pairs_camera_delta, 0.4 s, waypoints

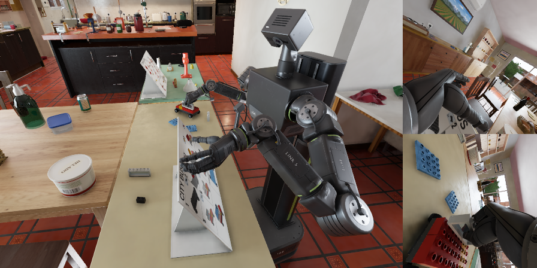R -91 -192 1351, -47 49 73, -75 21 -63, 0, tips 12 32 103, 19 39 104, 5 43 105, -9 36 47, -18 35 43. L -31 41 536, -94 6 33, 25 -54 80, 81, tips 13 10 103, 18 -89 104, 3 -89 105, -11 -90 102, -24 -88 86. Base. Camera 1425, -1 -83 -55

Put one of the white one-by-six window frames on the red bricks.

R: position x=+0 y=+3 z=+2 rotation rx=-0.3 ry=+0.1 rz=+0.4 thumb thumb_x=+6 thumb_y=+29 thumb_z=-16 index index_x=-4 index_y=-12 index_z=-6 middle middle_x=-1 middle_y=-10 middle_z=-6 ring ring_x=+1 ring_y=-1 ring_z=+0 little little_x=+0 little_y=+0 little_z=+0 | L: position x=+0 y=+0 z=+0 | base forward=+0 left=+0 turn_left=+0.0
